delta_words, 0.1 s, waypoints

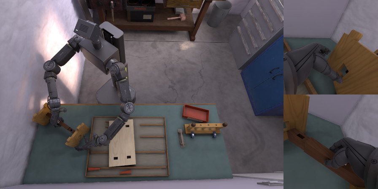R -578 1214 307, 18 98 -9, -46 1 -89, 21, tips 13 21 105, 18 55 106, 3 55 106, -11 54 103, -24 53 92. L -413 1223 174, -81 37 46, 49 0 87, 81, tips 12 10 103, 17 -89 104, 4 -90 105, -10 -90 102, -24 -88 86. Base. Camera 1306, 4 90 43, 100 -5 0

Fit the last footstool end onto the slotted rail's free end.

R left 2 up 4 away 2 tipaway 0 close 15t501518495i500491498m500496499r500498500l501498500 L right 10 down 2 away 20 tipnear 6 tipright 11t500500500i500500501m500500500r500500500l501500500 B500500500
